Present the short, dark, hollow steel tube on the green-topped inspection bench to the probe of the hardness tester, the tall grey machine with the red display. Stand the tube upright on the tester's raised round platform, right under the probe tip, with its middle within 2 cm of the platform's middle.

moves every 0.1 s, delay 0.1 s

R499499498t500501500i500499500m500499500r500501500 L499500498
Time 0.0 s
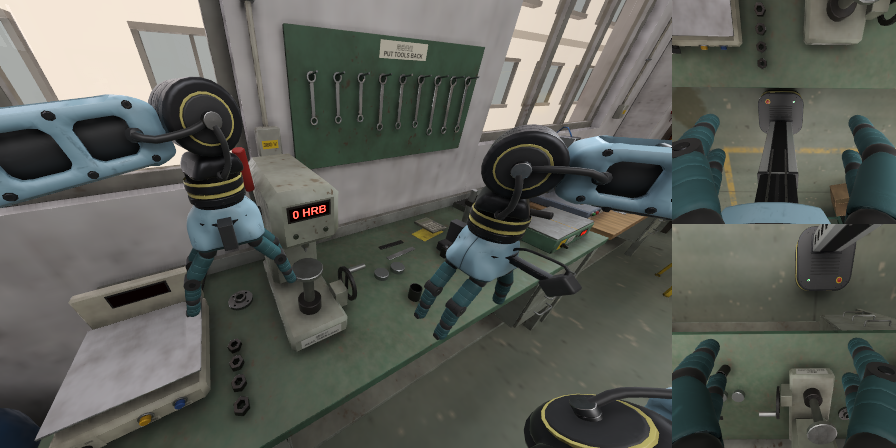C530 R551569308500600500411500454112t519434631i519566631m481566631r481434631e610519259 L468559309500600500589500546112t519566631i519434631m481434631r481566631e420517251

R501503502499502501500t500512500i500488500m500488500r500512500
R503508509496505504500
R507517522491510508500t500511499i500489499m500489499r500511499
R511526535487515512500t500499500i500500499m500500499r500500499 L500499499
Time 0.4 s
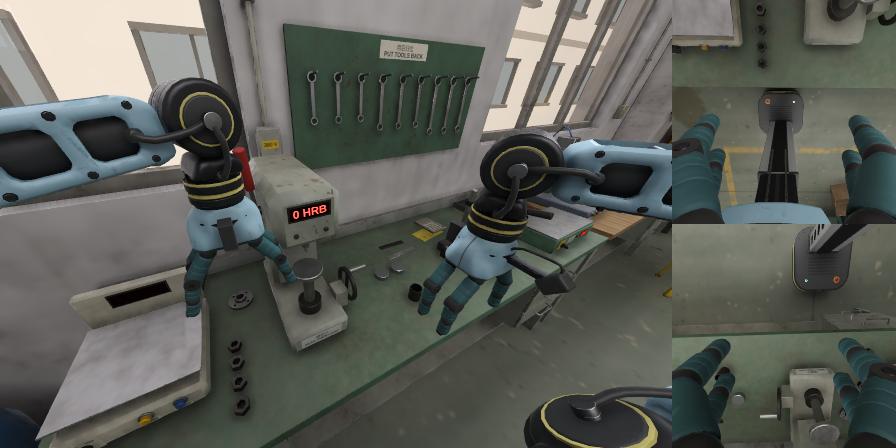C530 R552572311496600495409494459092t519446631i519554631m481554631r481446631e610519261 L468559309500600500589500546112t519566631i519434631m481434631r481566631e420517251

R516536547483521515500t500508501i500488501m500488501r500512501
R519543555480526517500t500504500i500496500m500496500r500504500
R521548558480529517500t500510500i500485501m500485501r500515501
R521550559480531517500t500500499i500501499m500501499r500499499
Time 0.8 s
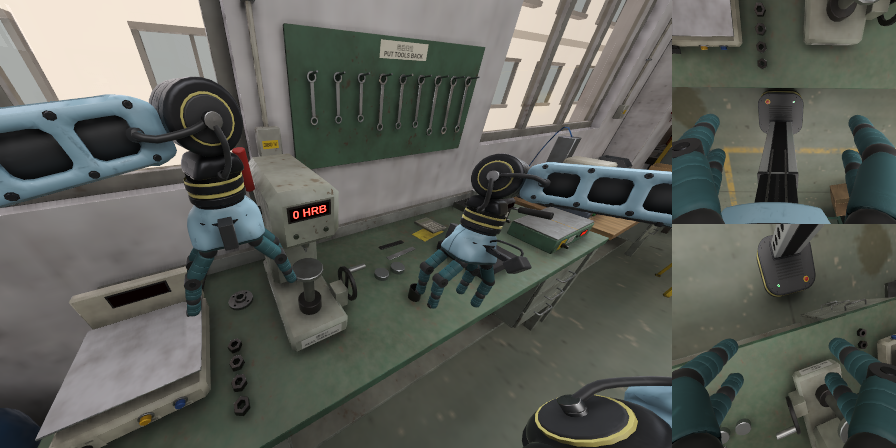C530 R557584328474594477405470488078t519452632i519547632m481547632r481454632e611525275 L468559309500600500589500546112t519566631i519434631m481434631r481566631e420517251

R521551557482533516500
R521550556483534516500i500505499m500505499r500495499
R520549554485535516500
R520548552487536517500
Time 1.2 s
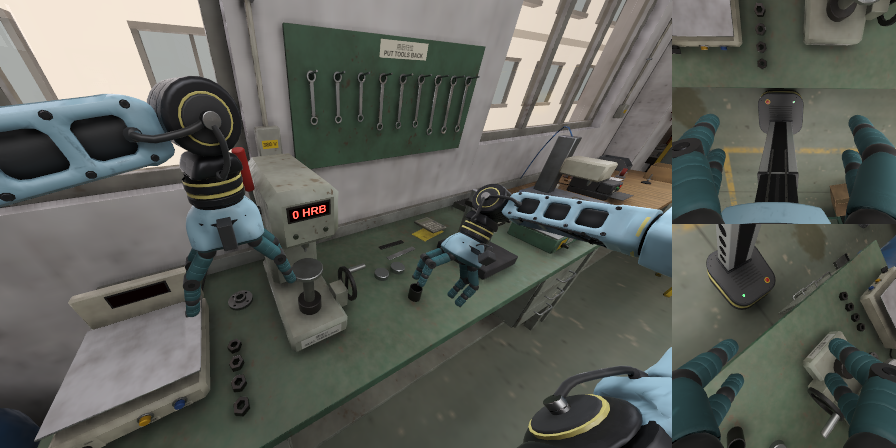C530 R562599344450582472414456525081t519451631i519548631m481548631r481452631e612537286 L468559308500600500589500546112t519566631i519434631m481434631r481566631e419517250

R519548549489537517500
R518546546490537517500
R516544542492537518500
R515542538493537519500
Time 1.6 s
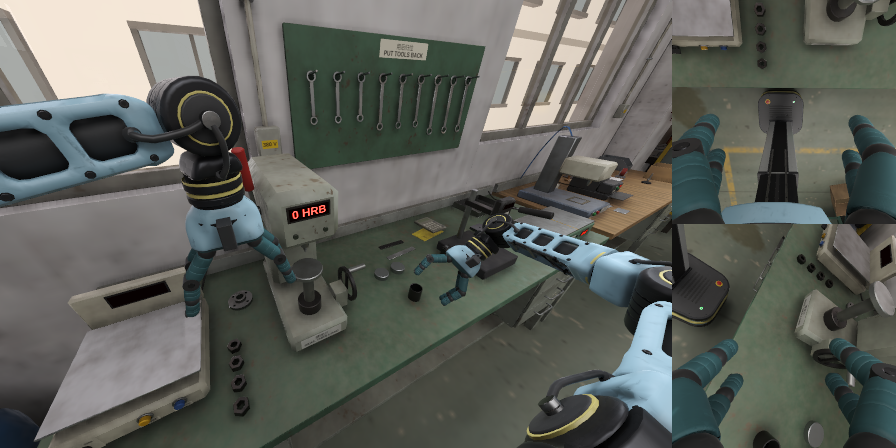C530 R568616363424564490446448566081t519451631i519549631m481549631r481451631e610561294 L468559308500600500589500546112t519566631i519434631m481434631r481566631e419517250

R514540534494538519500
R513538531494538519500
R513535528495538519500
R512533525495538519500
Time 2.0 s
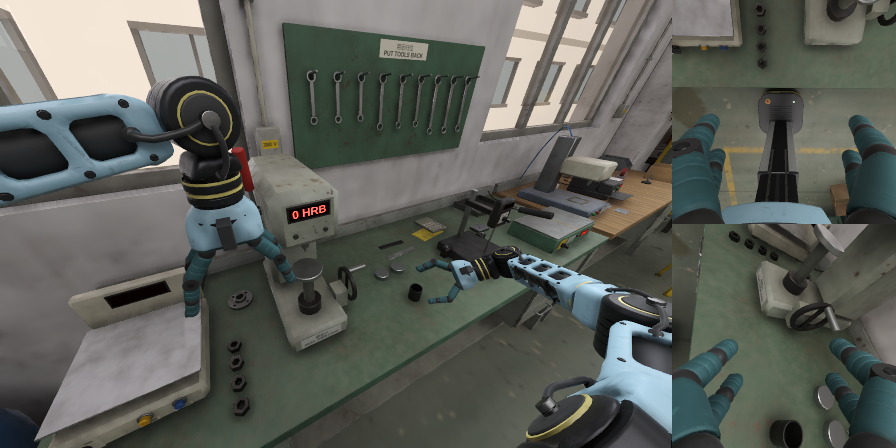C530 R572629375414547520491447584082t519451631i519549631m481549631r481451631e608573294 L468559308500600500589500546112t519566631i519434631m481434631r481566631e419517250

R511531521495538519500
R510530519494538519500
R509529516494538519500
R508527514494538519500
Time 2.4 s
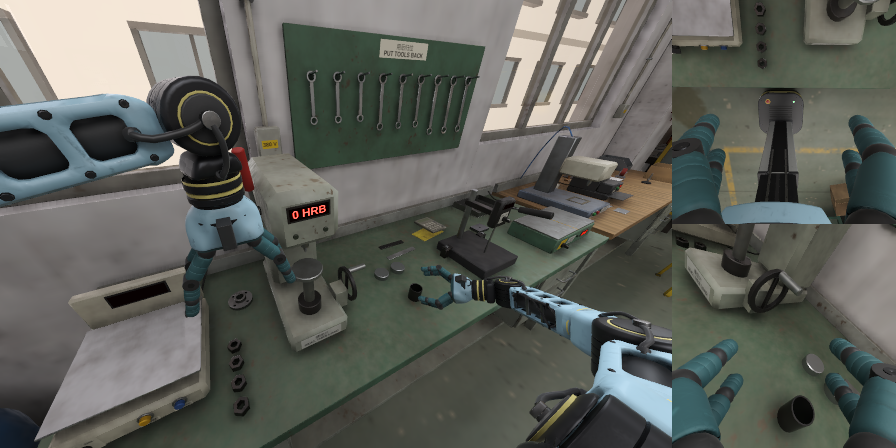C530 R576639383421531553537456582082t519451631i519549631m481549631r481451631e608581290 L468559308500600500589500546112t519566631i519434631m481434631r481566631e419517250

R507526511494538519500
R507525510493538519500
R506524508493538519500
R505522507493538519500
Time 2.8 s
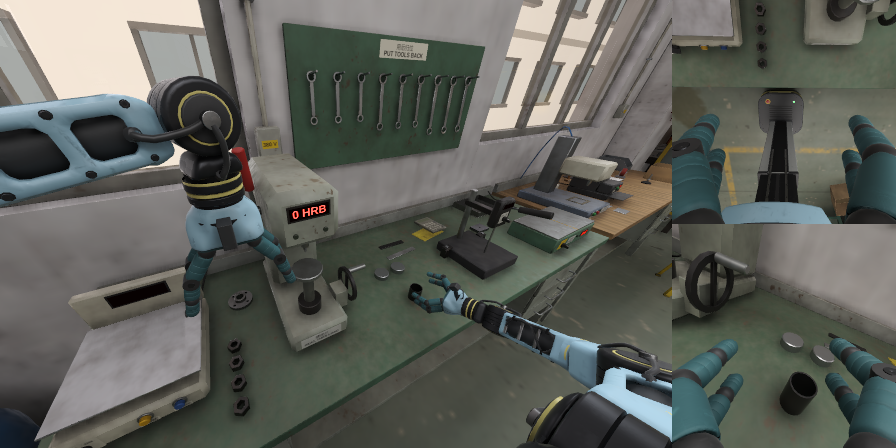C530 R578647388441522577572471563082t519451631i519549631m481549631r481451631e608587284 L468559309500600500589500546112t519566631i519434631m481434631r481566631e419517250

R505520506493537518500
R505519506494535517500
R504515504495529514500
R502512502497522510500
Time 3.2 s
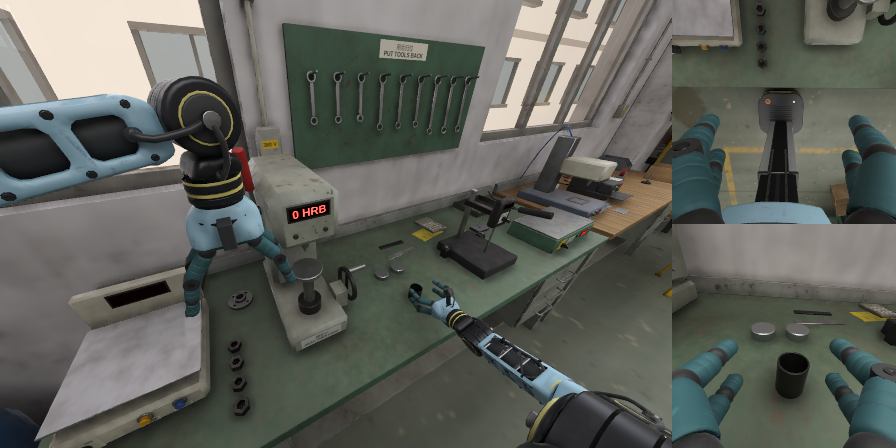C530 R581655391475520595596494526082t519451631i519549631m481549631r481451631e599606272 L468559309500600500589500546112t519566631i519434631m481434631r481566631e419517250

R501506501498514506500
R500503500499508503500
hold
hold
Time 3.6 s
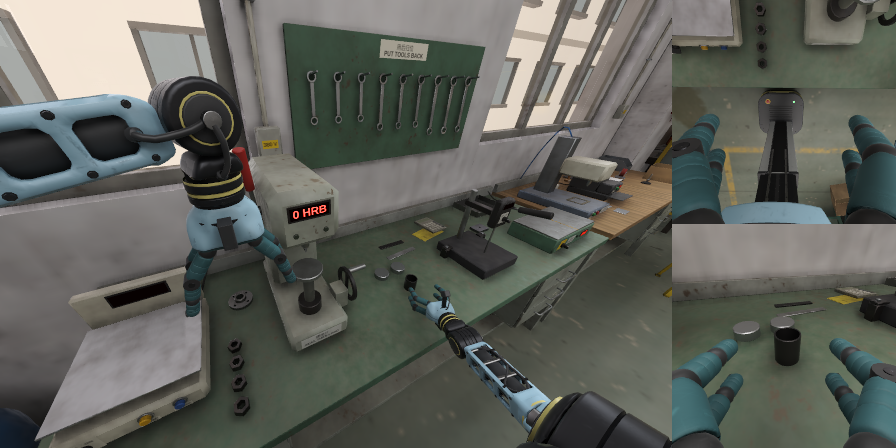C530 R582657392486521597599500514082t519451631i519549631m481549631r481451631e593612269 L468559309500600500589500546112t519566631i519434631m481434631r481566631e420517250

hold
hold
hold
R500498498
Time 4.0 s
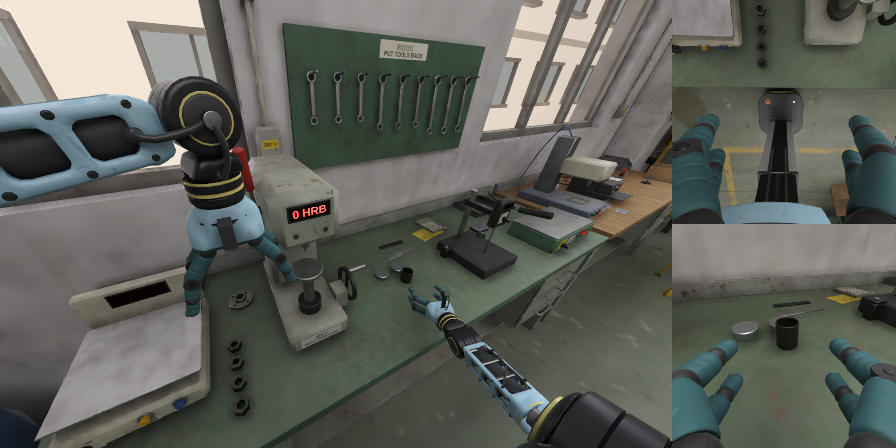C530 R582657392486521597599500514082t519451631i519549631m481549631r481451631e592612269 L468559309500600500589500546112t519566631i519434631m481434631r481566631e420517250

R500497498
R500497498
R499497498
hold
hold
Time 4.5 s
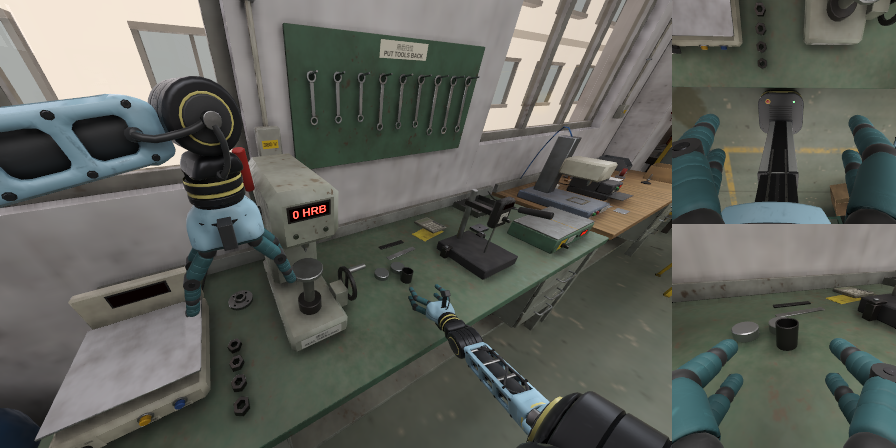C530 R582656391486521597599500514082t519451631i519549631m481549631r481451631e592612268 L468559309500600500589500546112t519566631i519434631m481434631r481566631e420517250

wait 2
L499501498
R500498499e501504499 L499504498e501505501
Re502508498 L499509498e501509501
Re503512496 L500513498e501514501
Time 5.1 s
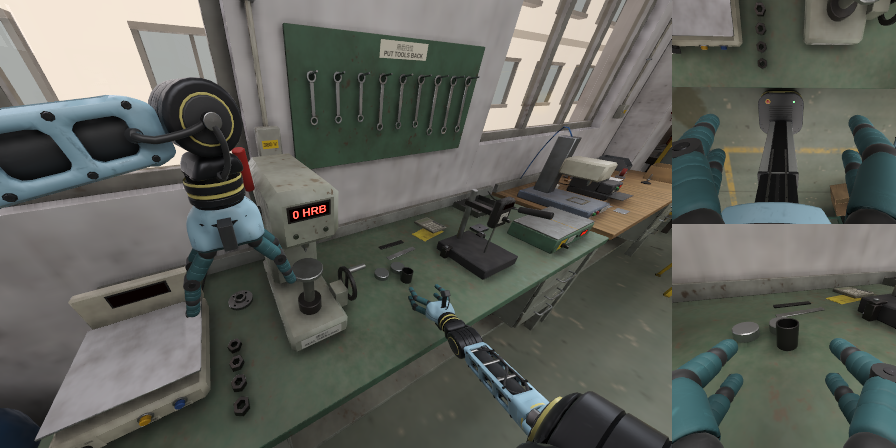C530 R582656391486521597599500514082t519451631i519549631m481549631r481451631e592612268 L468559309500600500589500546112t519566631i519434631m481434631r481566631e419517250

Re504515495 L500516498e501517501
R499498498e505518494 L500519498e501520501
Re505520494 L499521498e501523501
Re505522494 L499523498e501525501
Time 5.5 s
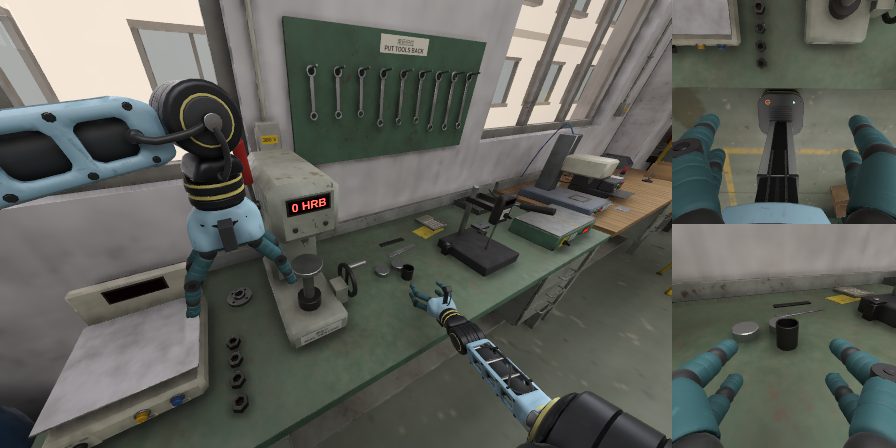C530 R582651391486521597599500514082t519451631i519549631m481549631r481451631e594612266 L468559309500600500589500546112t519566631i519434631m481434631r481566631e420517251

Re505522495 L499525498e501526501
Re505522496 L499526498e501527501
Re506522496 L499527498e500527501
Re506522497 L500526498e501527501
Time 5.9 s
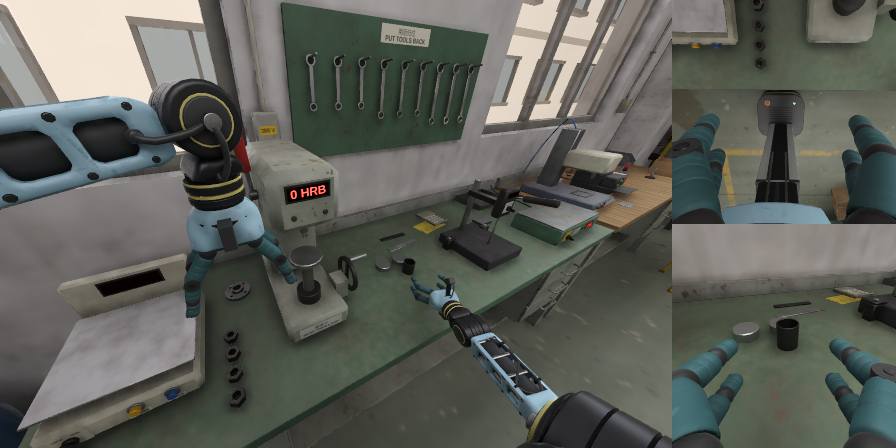C530 R582641391486522597599500514082t519451631i519549631m481549631r481451631e596612264 L468560309500600500589500546112t519566631i519434631m481434631r481566631e419518251

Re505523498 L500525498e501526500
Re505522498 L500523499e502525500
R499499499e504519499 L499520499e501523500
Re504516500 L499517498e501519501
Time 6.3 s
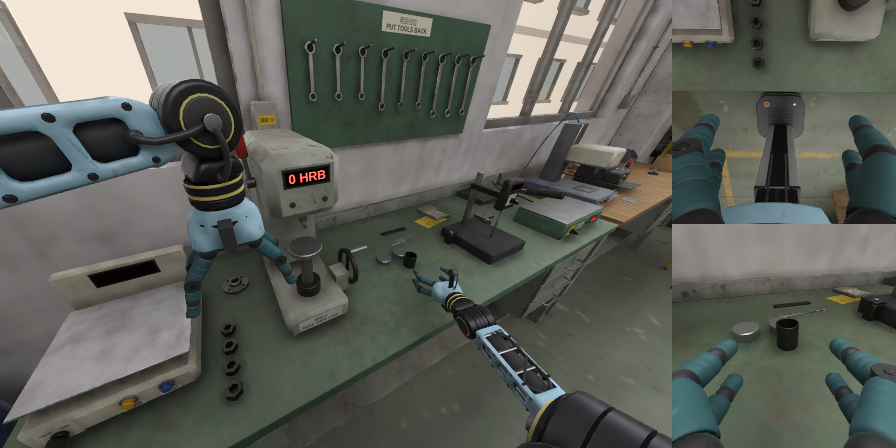C530 R582633391486522597599500514082t519451631i519549631m481549631r481451631e597610263 L468559309500600500589500546112t519566631i519434631m481434631r481566631e420517251

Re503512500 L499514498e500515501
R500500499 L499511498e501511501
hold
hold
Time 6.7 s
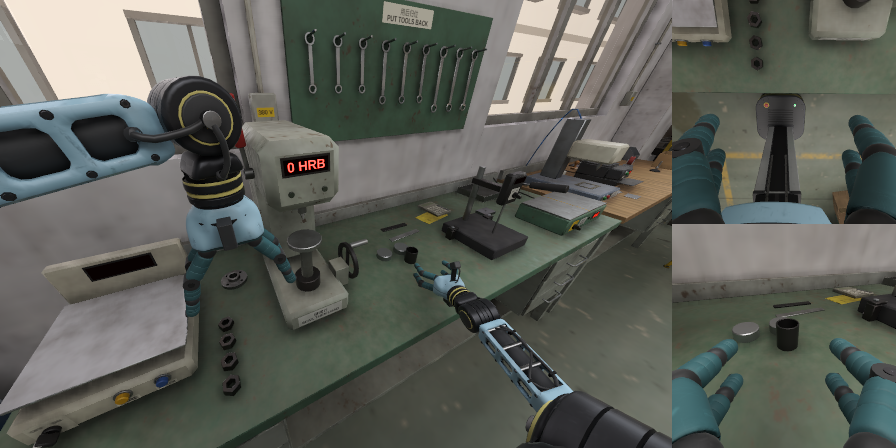C530 R582628391486521597599500514082t519451631i519549631m481549631r481451631e599609262 L468559309500600500589500546112t519566631i519434631m481434631r481566631e420517251

hold
R499499499 L500500498
R498496505500501500500
R497494513501503500500
R495491528501506500500
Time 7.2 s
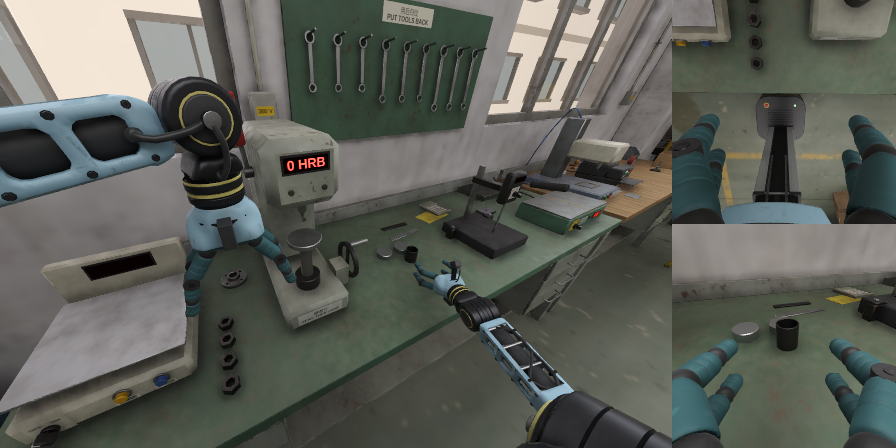C530 R582627393487521597599500513082t519451631i519549631m481549631r481451631e597609264 L468559309500600500589500546112t519566631i519434631m481434631r481566631e420517251

R493491540501509501500
R491496548500510501500
R490503549500511501500
R490507540500509500500
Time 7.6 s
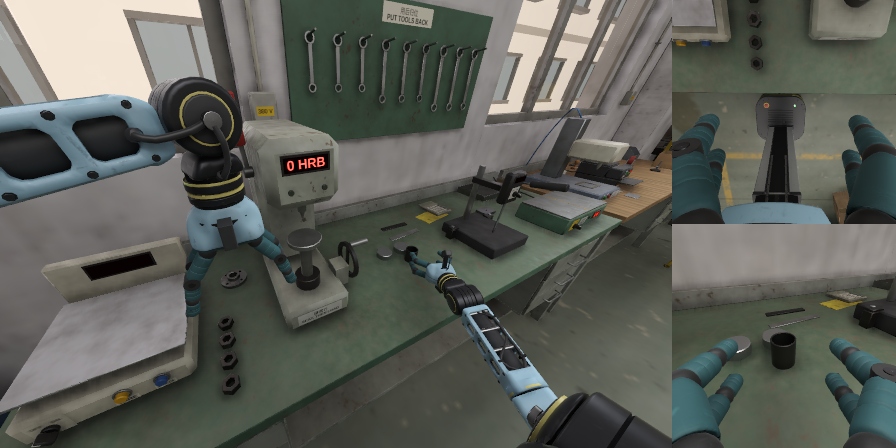C530 R580625406496520598600501504082t519451631i519549631m481549631r481451631e584615277 L468559309500600500589500546112t519566631i519434631m481434631r481566631e420517250

R492507529500507500500
R494505515
hold
hold
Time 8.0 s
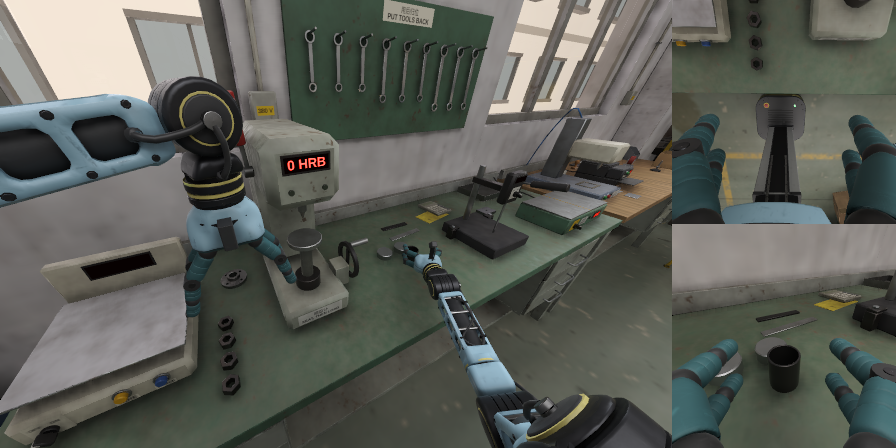C530 R578628415503520598600501497082t519451631i519549631m481549631r481451631e575616284 L468559308500600500589500546112t519566631i519434631m481434631r481566631e420517250

R500499499
hold
hold
hold
hold
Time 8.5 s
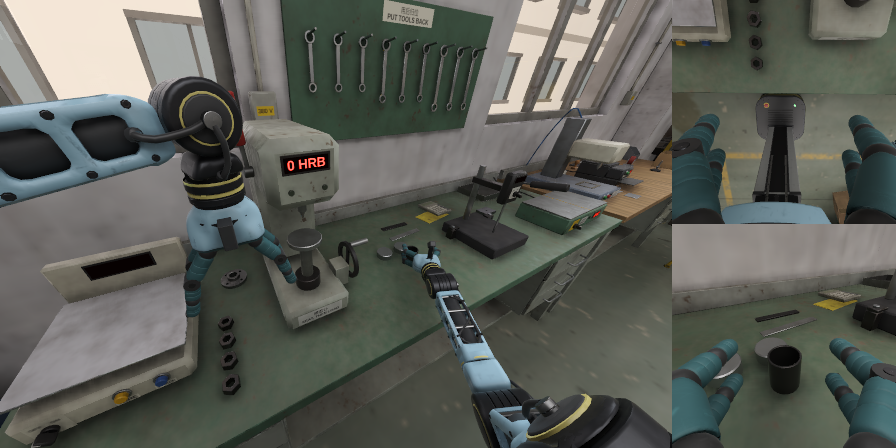C530 R578628416503520598600501496082t519451631i519549631m481549631r481451631e574616285 L468559308500600500589500546112t519566631i519434631m481434631r481566631e420517250

R500499498
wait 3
R500504501t500506500i500495500m500495500r500505500
R500509505
R500516510t500506500i500495500m500495500r500505500
R500521514t500506500i500495500m500495500r500505500
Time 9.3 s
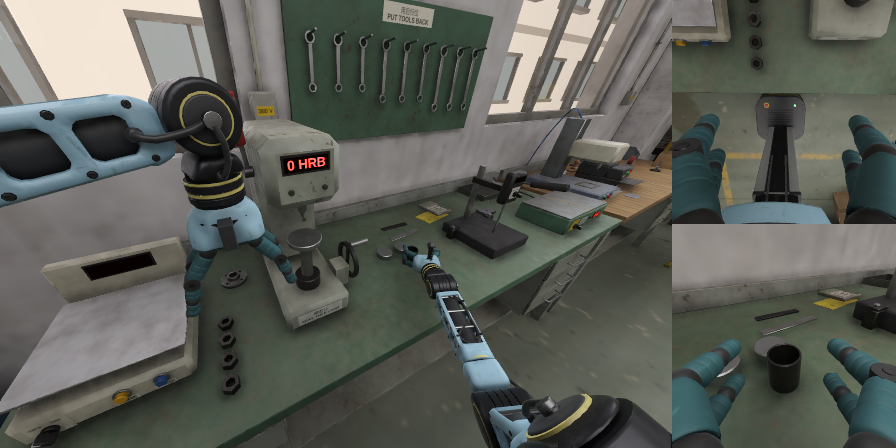C530 R578630417503520598600501497073t519456631i519545631m481545631r481455631e574615287 L468559308500600500589500546112t519566631i519434631m481434631r481566631e420517250

R501521515500500499500t500505500i500495500m500495500r500505500
R501520516t500505500i500495500m500495500r500505500
R501517515t500505500i500495500m500495500r500505500
R500514515t500505500i500495500m500495500r500505500
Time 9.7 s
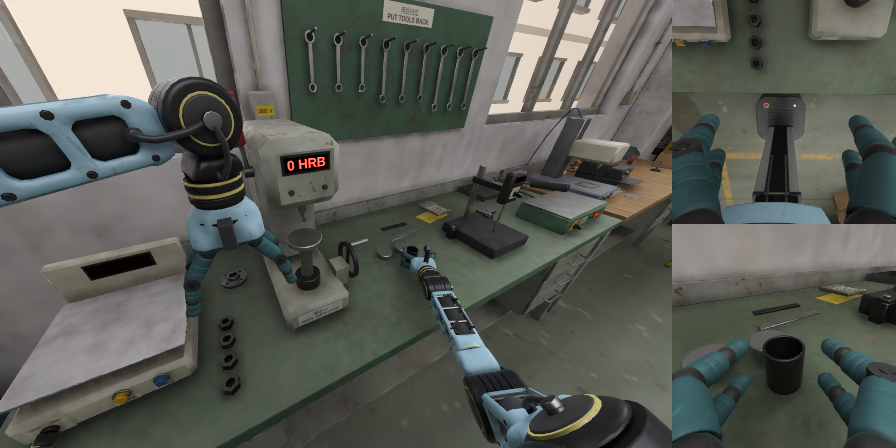C530 R578637423503520598600500497061t519462631i519540631m481540631r481460631e572612294 L468559308500600500589500546112t519566631i519434631m481434631r481566631e420517250

R500511513t500505500i500495500m500495500r500505500
R500508511t500505500i500495500m500495500r500505500
R501504507t500505500i500495500m500495500r500505500
Rt500505500i500495500m500495500r500505500
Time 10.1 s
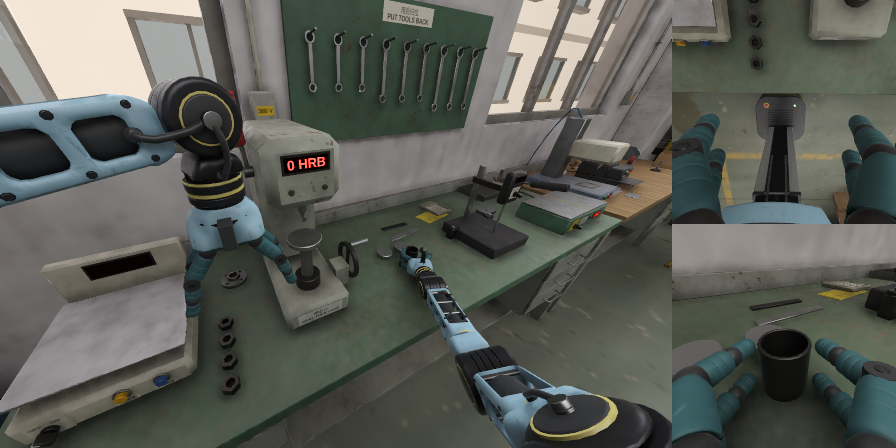C530 R578642427503520598600500497050t519469631i519534631m481534631r481466631e571607301 L468559308500600500589500546112t519566631i519434631m481434631r481566631e420517250

Rt500499500i500495500m500495500r500505500
Rt500499500i500495500m500495500r500505500
Ri500500501m500501500r500505500
Rt500502500i500498500m500497500r500503500
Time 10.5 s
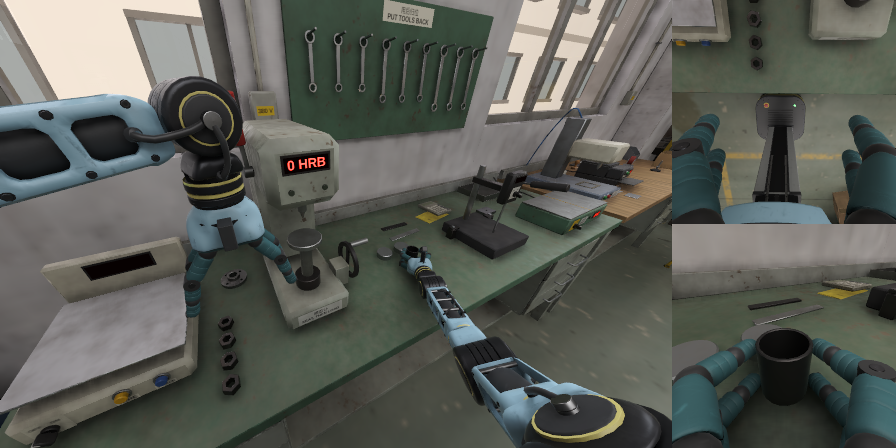C530 R578642428503520598600500497045t519469631i519530631m481531631r481470631e571606302 L468559308500600500589500546112t519566631i519434631m481434631r481566631e420517250

Rt500506499i500491498m500491498r500508498
Rt500510498i500485496m500485497r500514497
Rt500510498i500484496m500484496r500515496
Rr500515496
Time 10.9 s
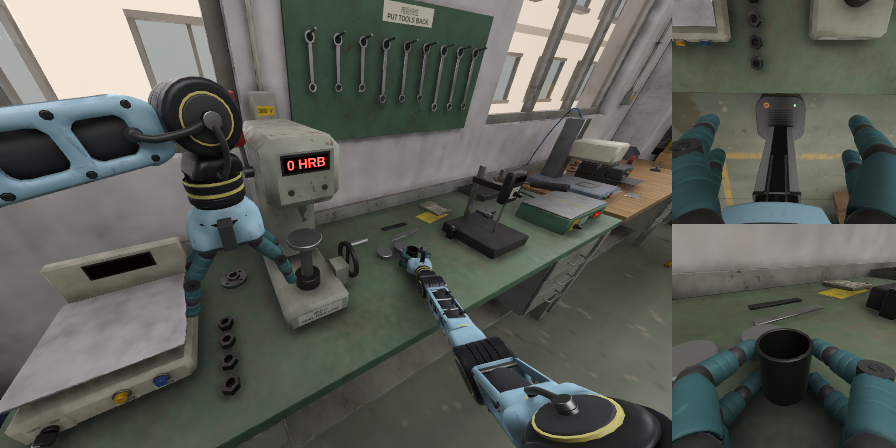C530 R578642428503521598600500497042t519471631i519529631m481529631r481472631e571606301 L468559308500600500589500546112t519566631i519434631m481434631r481566631e420517250

Ri500486497
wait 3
R499498498
hold
hold
R498493498t500507498i500488497m500488497r500512497
R497486496t500506499i500489498m500489498r500511498
R493475493500499500500i500491498m500490498r500509498
R489466488500498500500t500505499m500491498
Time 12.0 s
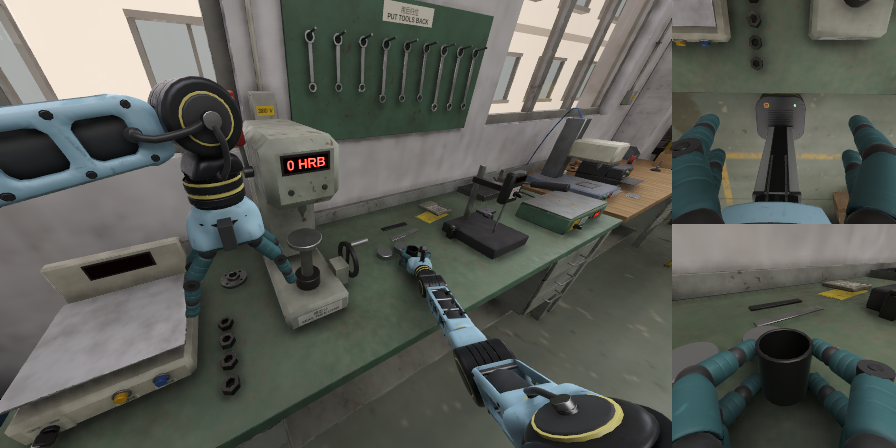C531 R578640428503521598600500497042t519471631i519529631m481529631r481471631e571608299 L468559308500600500589500546112t519566631i519434631m481434631r481566631e420517250

R483456482500494500500i500492498r500508498
R477450475500491500500i500493499m500492499e526509473
R469449467500489500500e531506471
R463450462501488500500t500504500m500493499r500508499
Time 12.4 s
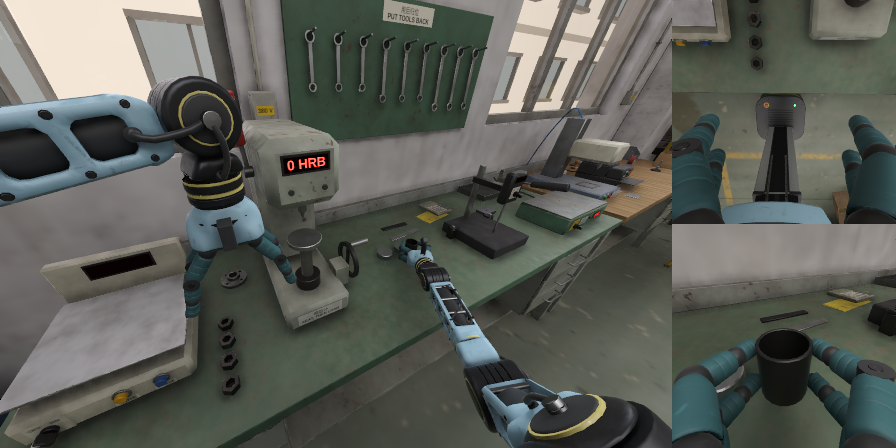C531 R573626422497521598600500503042t519471631i519529631m481530631r481471631e578612290 L468559308500600500589500546112t519566631i519434631m481434631r481566631e420517250

R459453458501487500500
R457456456501487500500
R456459454500487500500t500504499i500493499
R456462454500487500500
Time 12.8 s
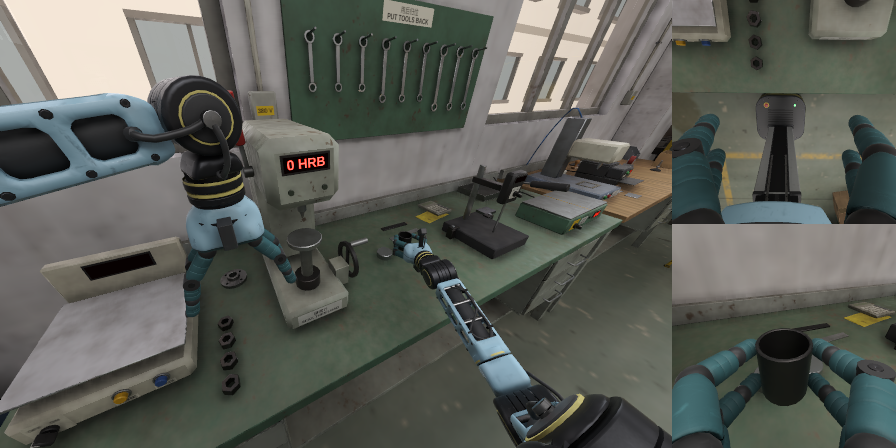C530 R559611409484521596599500516043t519471631i519529631m481530631r481471631e585613281 L468559308500600500589500546112t519566631i519434631m481434631r481566631e420517250

R455464453500487500500e518496482
R454466453500486500500
R453467452500486500500
R453469452500485501500
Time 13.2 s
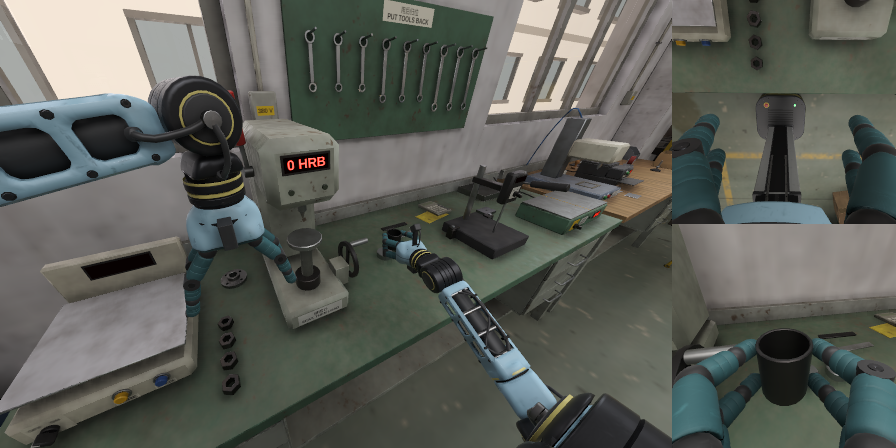C530 R545599393471522593595500530043t519471631i519530631m481530631r481471631e590612275 L468559308500600500589500546112t519566631i519434631m481434631r481566631e420517250

R452470452500485501500
R452471452501484500500e510494497
R451472452501483500500e510492501
R450474453500482500500e510491506
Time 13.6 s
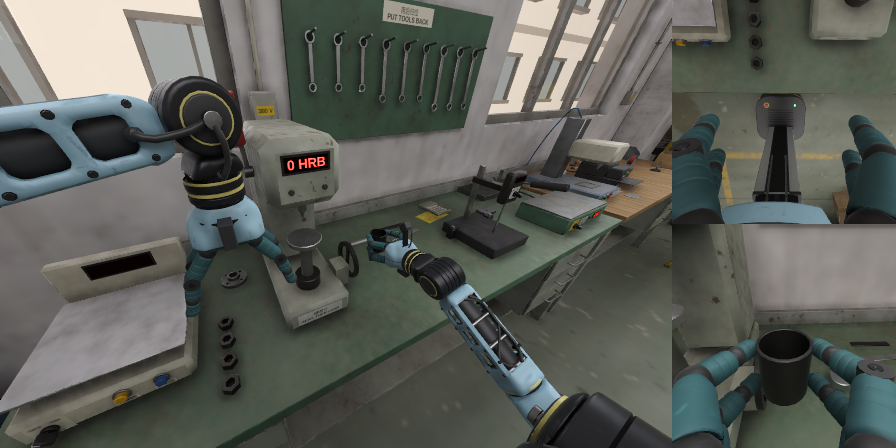C530 R529589377456521587589500545043t519471631i519530631m481530631r481471631e593611273 L468559309500600500589500546112t519566631i519434631m481434631r481566631e420517250

R452477456500482500500e508491510
R455480461500483500500e506491513
R464484469500485500500
R473489477500488501500
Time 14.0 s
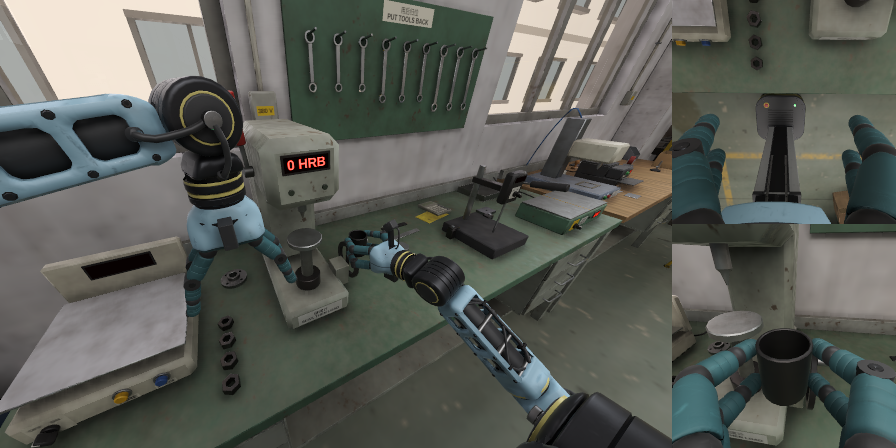C530 R515583365442521578580499560043t519471631i519530631m481530631r481471631e594609275 L468559309500600500589500546112t519566631i519434631m481434631r481566631e420517251

R484493487
R492496493
hold
hold
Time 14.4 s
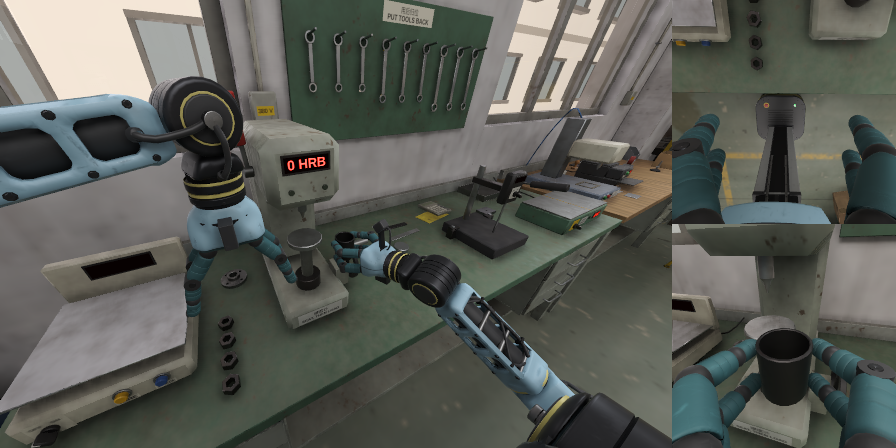C530 R508580359434521572574500568043t519471631i519530631m481530631r481471631e595608278 L468559309500600500589500546112t519566631i519434631m481434631r481566631e420517250

hold
hold
hold
R500500499
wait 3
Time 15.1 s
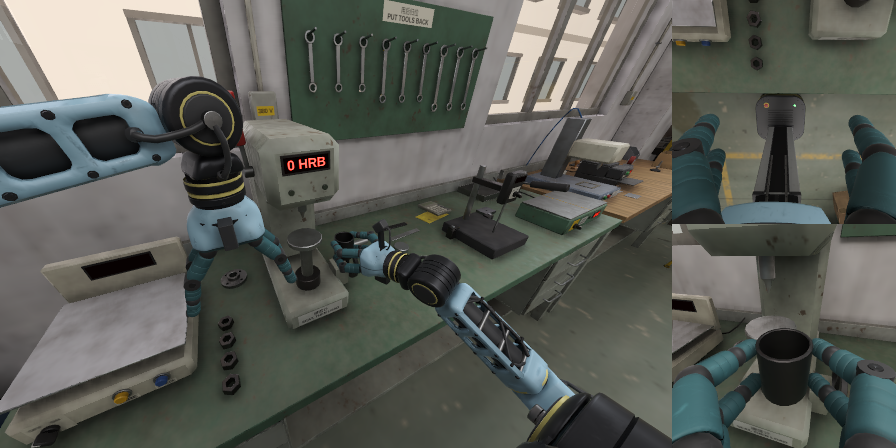C530 R508580359434521572573500568043t519471631i519530631m481530631r481471631e595608278 L468559309500600500589500546112t519566631i519434631m481434631r481566631e420517250

R493499499
R486498501
R477498504
R470497508
R467498512
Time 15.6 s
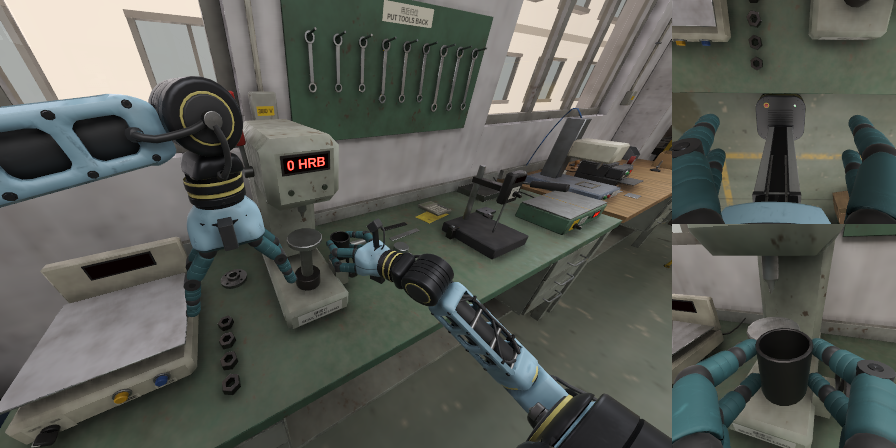C530 R503580360434521572573500568043t519471631i519530631m481530631r481471631e590609283 L468559309500600500589500546112t519566631i519434631m481434631r481566631e420517251

R468497516
R471498518
R475498520
R478498520
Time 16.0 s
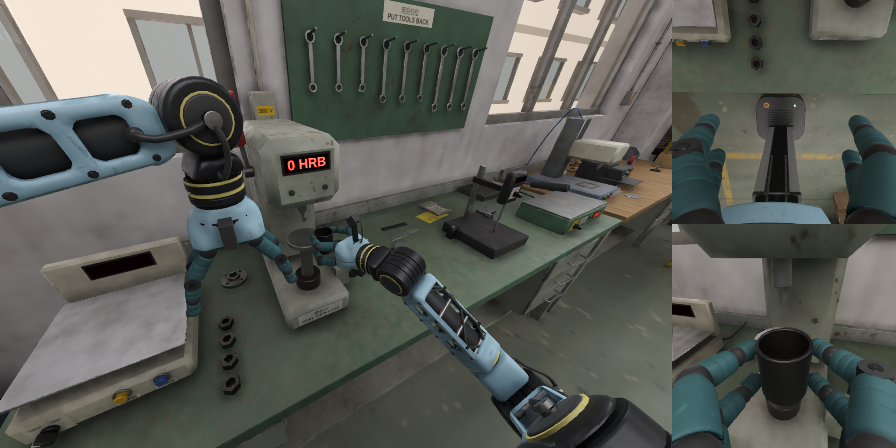C530 R493580366434521572574500568043t519471631i519530631m481530631r481471631e580610291 L468559309500600500589500546112t519566631i519434631m481434631r481566631e420517250

R481498519e482496518
R483498517501500500500
R485499515
R486499512
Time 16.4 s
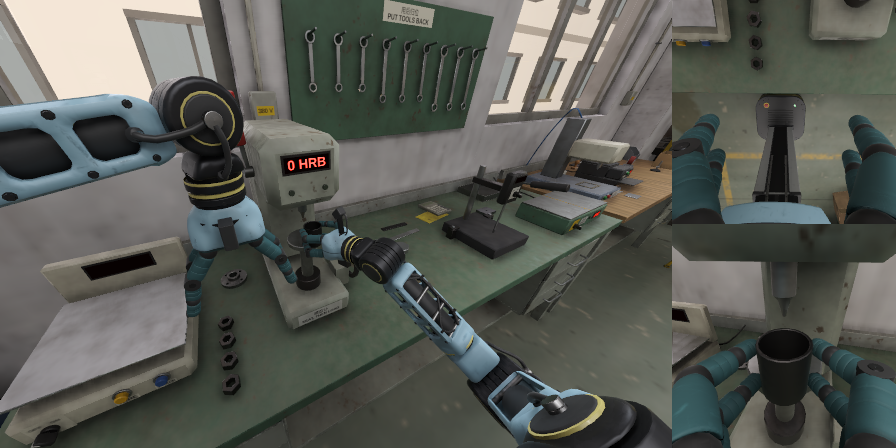C530 R486580373434521572573500568043t519471631i519530631m481530631r481471631e574609296 L468559308500600500589500546112t519566631i519434631m481434631r481566631e420517250

R488499510
R490499508
R492499507
R494499505
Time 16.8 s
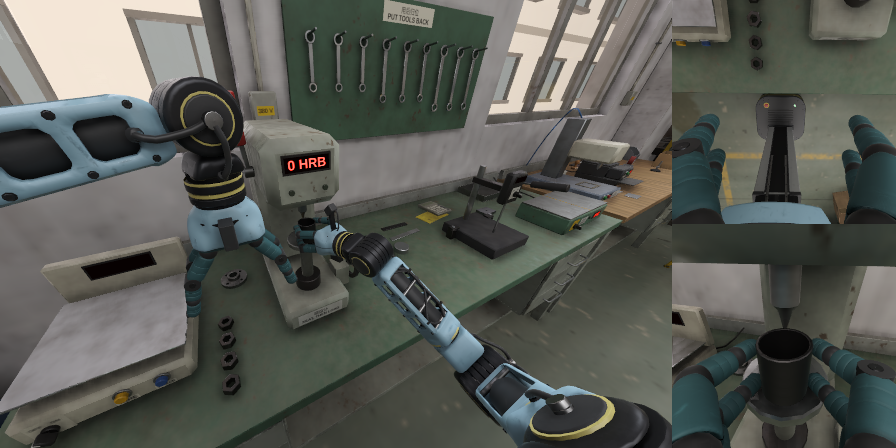C530 R482580377434521572573500568043t519471631i519530631m481530631r481471631e570609298 L468559308500600500589500546112t519566631i519434631m481434631r481566631e420517250

R496499504
R497500502
R497500501
R497500501
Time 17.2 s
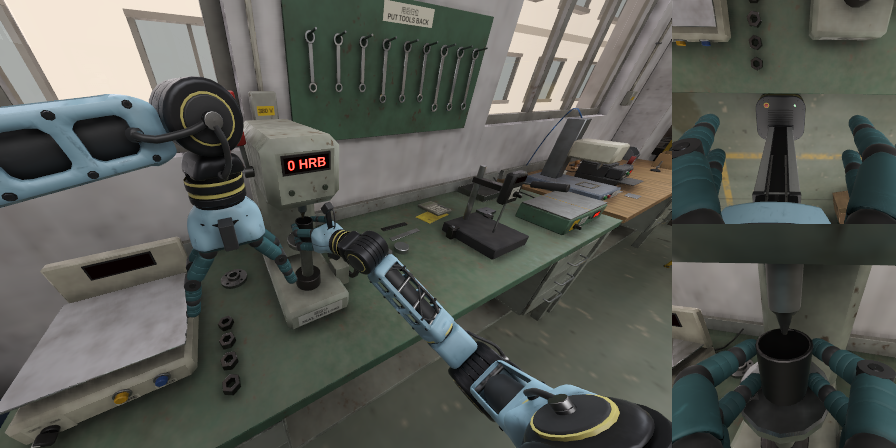C530 R481580379434521572573500568043t519471631i519530631m481530631r481471631e569609299 L468559308500600500589500546112t519566631i519434631m481434631r481566631e420517250

R498501500
hold
hold
Rt500503500i500495500m500494499r500506499
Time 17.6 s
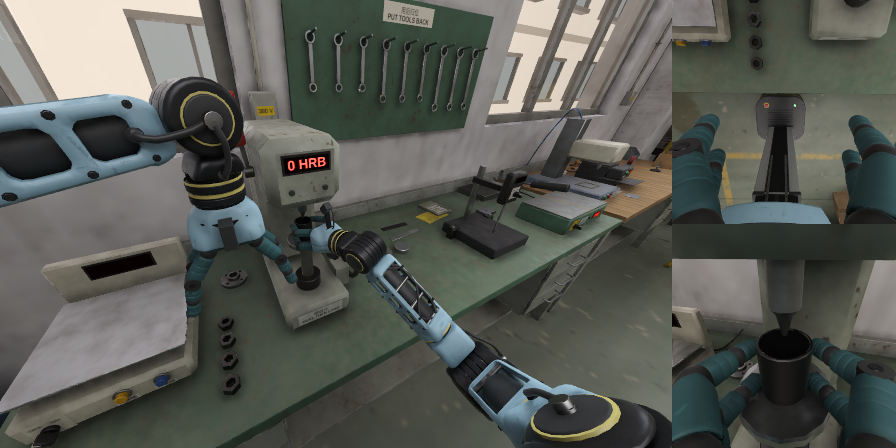C530 R480581379434520572573500568043t519471631i519530631m481530631r481471631e569609299 L468559308500600500589500546112t519566631i519434631m481434631r481566631e420517250

Rt500501500i500498500m500498500r500502500
Rt500499500i500501500m500501500r500499500
Rt500497500i500503500m500503500r500497500
Rt500495500i500505500m500505500r500495500
Rt500488500i500512500m500512500r500487500
Rt500490500i500510500m500509500r500489500
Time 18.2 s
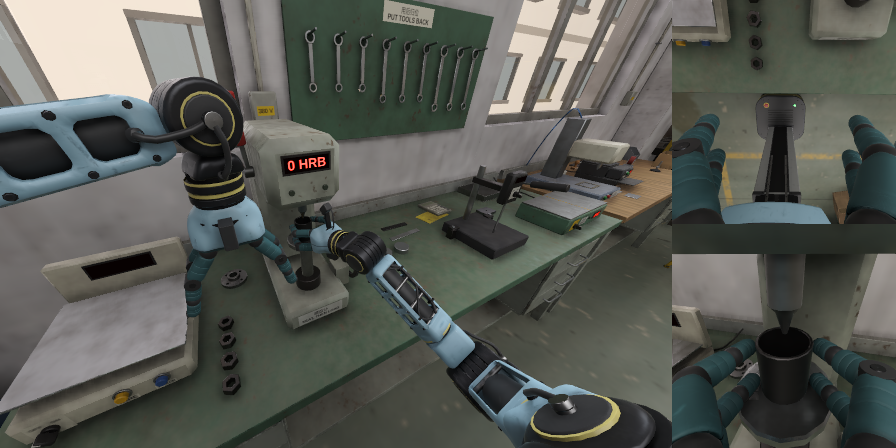C530 R480581379434521572573500568055t519464631i519536631m481536631r481465631e569609299 L468559309500600500589500546112t519566631i519434631m481434631r481566631e420517250

Rt500494500
hold
Rr500499500
R500499498
R503499494
